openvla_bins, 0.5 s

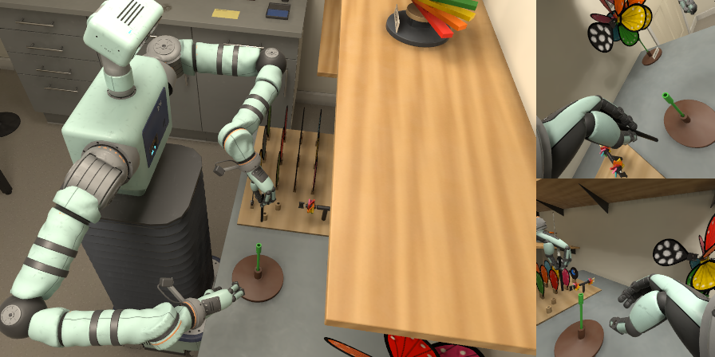R -99 264 1052, 12 -4 99, 98 -16 -12, 26, tips 13 20 104, 20 59 106, 5 58 105. L -17 64 1235, -4 65 76, -84 -44 33, 0, tips 12 -33 105, 21 -45 106, 5 -45 105. Base. Camera 1994, 3 -66 -75

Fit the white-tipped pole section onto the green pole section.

128 128 128 128 128 128 81 128 128 128 128 128 128 128 128 128 124 158 63 127 154 158 0 128 128 128 128 128 128 128 128 128 128 128 128
